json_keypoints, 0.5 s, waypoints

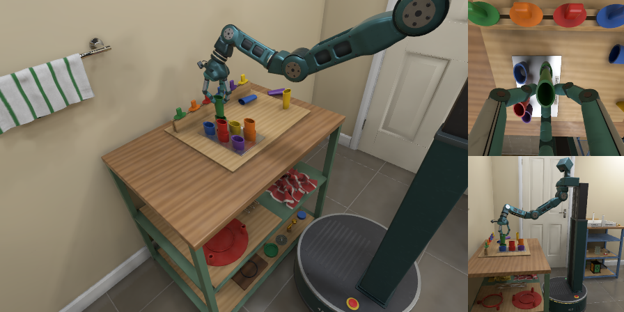R 648 162 147, -1 0 -100, -47 -88 0, 30, tips 0 -24 152, 20 11 152, -20 12 152. Base. Camera -109 806 679, 56 -52 -65, -71 -70 -6
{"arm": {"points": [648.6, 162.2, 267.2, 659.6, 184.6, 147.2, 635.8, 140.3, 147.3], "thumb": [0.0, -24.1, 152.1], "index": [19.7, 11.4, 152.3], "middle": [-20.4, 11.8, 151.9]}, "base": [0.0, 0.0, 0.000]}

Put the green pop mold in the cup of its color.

{"arm": {"points": [646.7, 161.4, 231.1, 656.1, 177.4, 111.3, 638.6, 146.5, 111.0], "thumb": [0.0, -16.8, 149.1], "index": [8.4, 4.8, 147.0], "middle": [-10.4, 6.3, 147.5]}, "base": [0.2, 0.0, 0.000]}
